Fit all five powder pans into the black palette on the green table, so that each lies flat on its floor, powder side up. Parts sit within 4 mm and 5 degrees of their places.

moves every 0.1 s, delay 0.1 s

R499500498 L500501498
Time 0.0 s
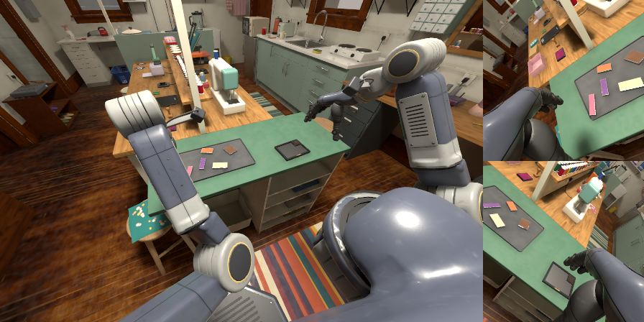C546 R564571359500600500455500589096t515488623i521606624m504606625r487607622l472604602e609575292 L448584337500600500545500411096t515512623i521394624m504394625r487393622l472396602e492588270

B501499506
L499500499 B503497520
B506495537
B508494551
B509493558
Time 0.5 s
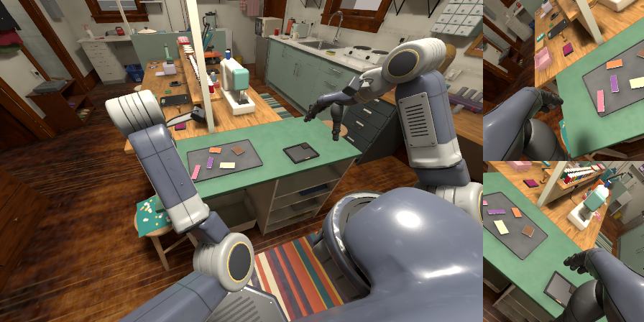C546 R563571359500600500455500589096t515488623i521606624m504606625r487607622l472604602e609575290 L448584337500600500545500411096t515512623i521394624m504394625r487393622l472396602e492588271

B509492558
L500500497 B508493552
B506495539
R501500497 B503498520
hold
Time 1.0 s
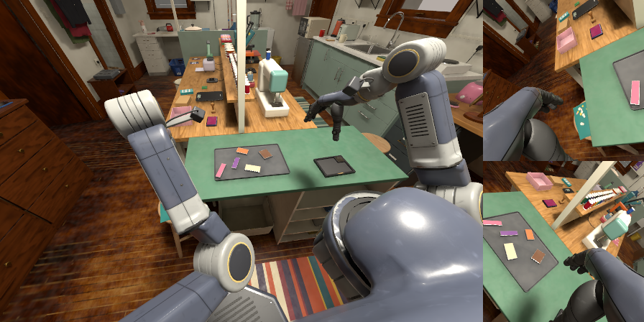C546 R564571358500600500455500589096t515488623i521606624m504606625r487607622l472604602e609575291 L448584337500600500545500411096t515512623i521394624m504394625r487393622l472396602e492588270

hold
hold
hold
hold
hold
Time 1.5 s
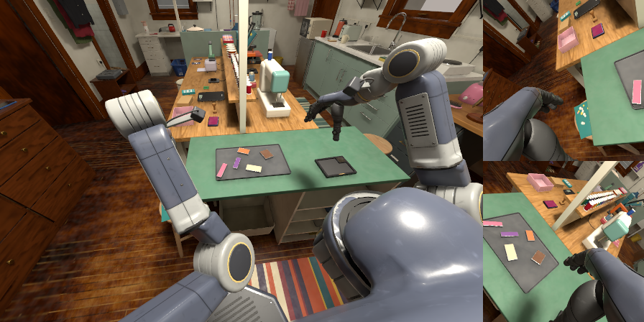C546 R564571359500600500455500589096t515488623i521606624m504606625r487607622l472604602e609575292 L448584337500600500545500411096t515512623i521394624m504394625r487393622l472396602e491588270

hold
hold
R500497498 L500498498
R500492499e500490501 L500492499e500490501
R499486499e500484501 L499486499e500484500
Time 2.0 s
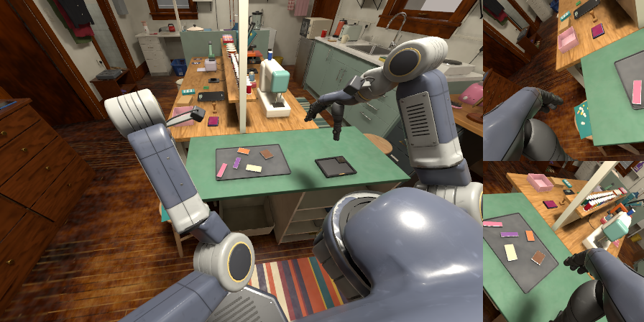C546 R564571359500600500455500589096t515488623i521606624m504606625r487607622l472604602e609575292 L448584337500600500545500411096t515512623i521394624m504394625r487393622l472396602e491588270

R499487498e500485500 L499487498e500484500
R499493498 L499494498
hold
hold
hold
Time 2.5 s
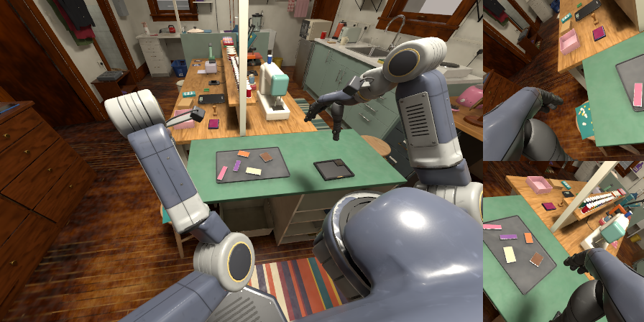C546 R564571359500600500455500589096t515488623i521606624m504606625r487607622l472604602e609575292 L448584337500600500545500411096t515512623i521394624m504394625r487393622l472396602e491587270

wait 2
Ri499500500m500496500
Ri497500500m500476497r500484501l500495502
Ri496500500m501449480r500456492l502471507
Ri495500500m502444456r502437465l506442492
Rm502464456r503451448l507441464
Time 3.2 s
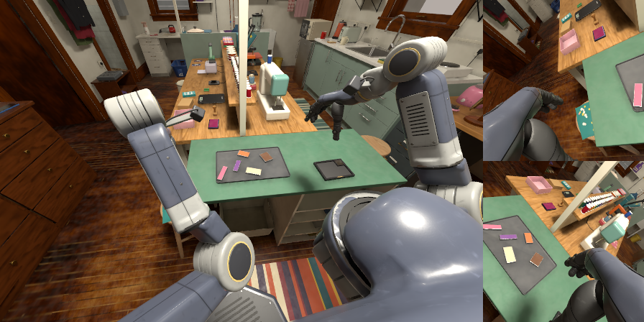C546 R564571359500600500455500589090t515488623i518606624m504580621r487588622l472596606e609575292 L448584337500600500545500411096t515512623i521394624m504394625r487393622l472396602e491587270

Rm501487472r502477457l505465455
Rl501492465
Rm500499495l500500488
Rr500500498l501500498
R499501499t500505502i500490502r500501496l501500497
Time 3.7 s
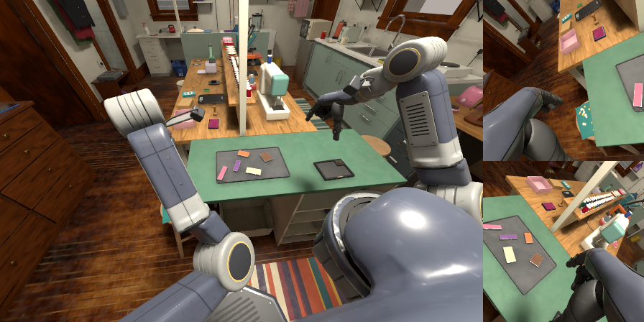C546 R564571359500600500455500589072t515488623i515605624m506544576r490539570l478538562e609575292 L448584337500600500545500411096t515512623i521394624m504394625r487393622l472396602e491587270

R495504500500499500500t500512501i500483498l500501497
R490508502500498500500t500511501i500484497
R484513505500496500500t500511499i500487489
R478517508500493500500t500509495i501488485
R472522511501490500500t500512488i501489487
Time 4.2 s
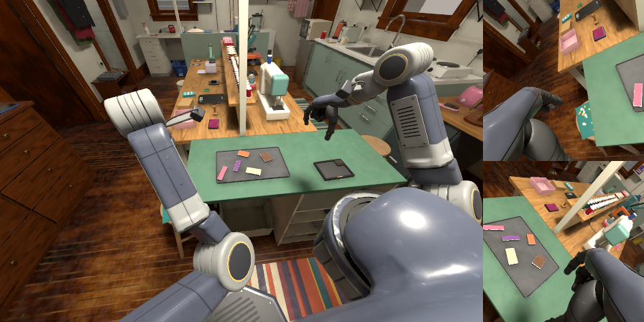C546 R560574360500600499452500588050t515500624i515586620m506543575r490540566l478539560e607577295 L448584337500600500545500411096t515512623i521394624m504394625r487393622l472396602e491587270

R466527513501488500500t500512484i501491493
R461532515500487500500t500510487i500498498e484514518
R458535517500487500500t500505497i500498500e483513518
R457537517501487500500t500504501i501493498m500500498r500500499l500500499e480514519
R457537516501487500500t500501498i500498500m501500500r501500500l501500500e478515519
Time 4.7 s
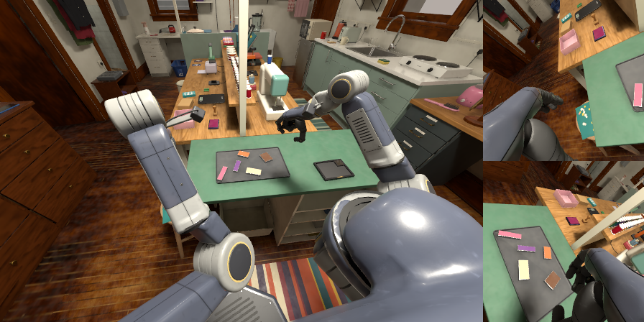C546 R541590369500600499434501575027t516517608i516574608m506543575r490540566l478539560e599585304 L448584337500600500545500411096t515512623i521394624m504394625r487393622l472396602e492588270

R458537517501487500500m501500500e477514519
R458538517501487501500m500500501e476512519
R459539516501487501500t501504499r499500500
R460540516501487500500t501506499i501494498m499500499r499500499l500500499
R461541516501487500500t501512497i502488495m500500497r500500497l500500497
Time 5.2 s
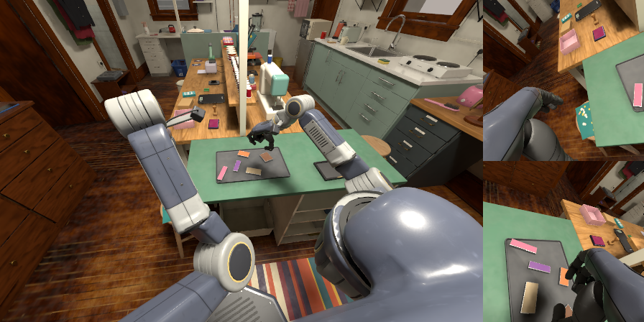C546 R517611379500600499417500555025t516518606i517572608m506543574r491540566l479539559e587592314 L448584337500600500545500411096t515512623i521394624m504394625r487393622l472396602e492587270

R462541516501487500500t500500499i500499500m500501500r500501500l499500500
R467539513501487500500t500498501i499506502m500500501r500500501l500500501
R473536511501488501500e475502512
R481531508501490501500
R488525505501493500500i500501500
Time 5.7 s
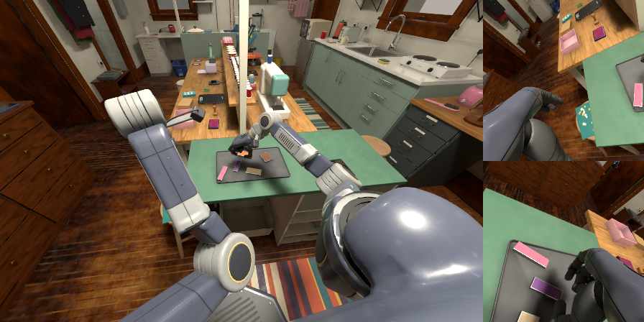C546 R498633387500600500406500533020t517522606i517571607m506544574r490540566l479539559e571596322 L449584337500600500545500411096t515512623i521394624m504394625r487393622l472396602e492588270

R493518502500496500500
R497512500
hold
R500501498501500500500
hold
